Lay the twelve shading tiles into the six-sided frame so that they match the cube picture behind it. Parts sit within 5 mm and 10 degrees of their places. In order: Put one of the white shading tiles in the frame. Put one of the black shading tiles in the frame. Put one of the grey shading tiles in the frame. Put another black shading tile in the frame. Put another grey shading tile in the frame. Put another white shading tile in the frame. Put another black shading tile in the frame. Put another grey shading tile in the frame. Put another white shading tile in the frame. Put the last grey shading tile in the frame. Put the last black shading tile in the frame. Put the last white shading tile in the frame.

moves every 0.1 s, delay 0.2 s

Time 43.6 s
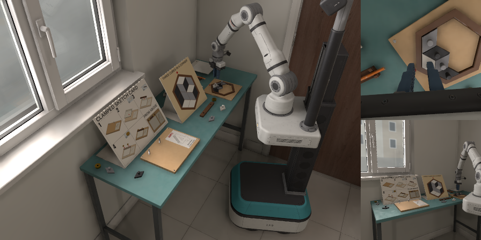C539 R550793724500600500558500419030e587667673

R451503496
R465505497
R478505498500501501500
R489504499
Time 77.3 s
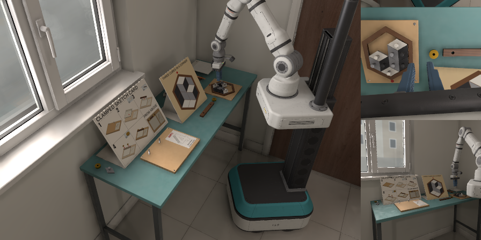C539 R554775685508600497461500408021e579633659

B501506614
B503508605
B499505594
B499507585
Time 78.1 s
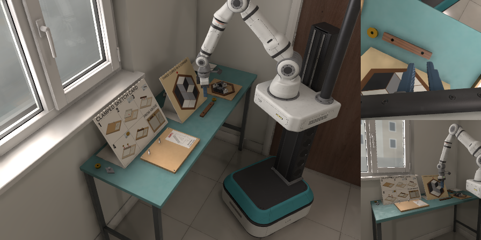C539 R531775641509600501503501400021e564633628

B506513512
R499500500 B515512505
B525512498
B533511489
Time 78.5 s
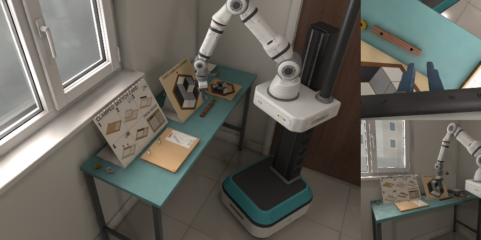C539 R528775635509600501509500400021e562633624

B539510484
B544509483
B547509483
B547508483
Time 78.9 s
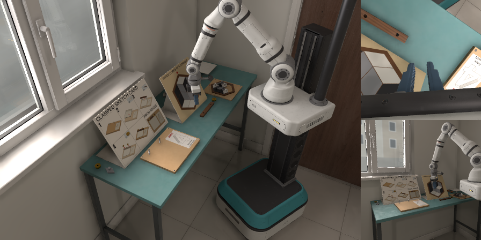C539 R514775623509600501511500401021e547633612

B544507483
B540507483
B534507482
B526507482
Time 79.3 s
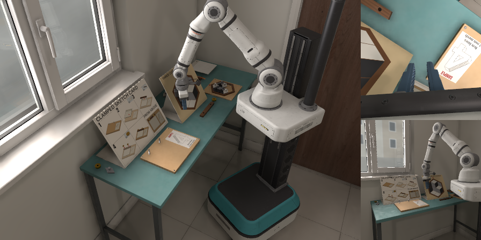C539 R498775612509600501512500401021e531633601

B516506481
hold
hold
hold
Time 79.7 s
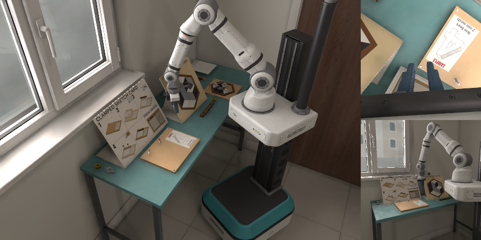C539 R490775607509600501512500401021e525633597

hold
hold
R501500500
hold
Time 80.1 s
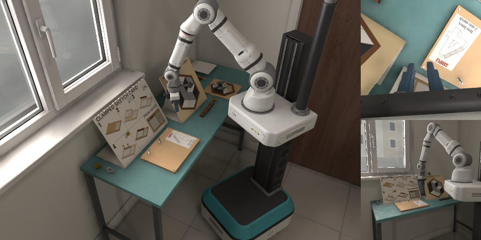C539 R491775609509600501510500400021e525633598

hold
hold
R496501495500501500509 B500500500
R491502489500502501500
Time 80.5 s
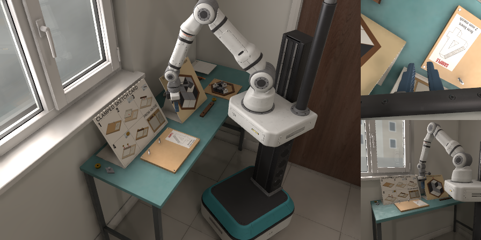C539 R491775610509600501509500400021e525633598

R481504478500503502500
R473506469500505503500
R466507460500508505500
R461509453500511506500
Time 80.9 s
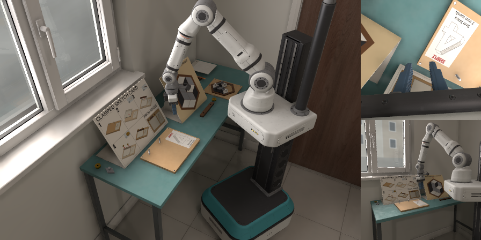C539 R486776603507600501506500400030e522635593

R458509451500513507500
R458509451500513507500
R458509452501514508500
R458509451501515508500
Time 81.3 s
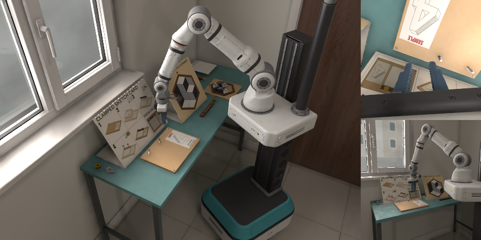C539 R470780585499600501490501400030e515641581

R458509451501516508500
R458509451502516509500
R458509452503516509500
R458509451503516508500
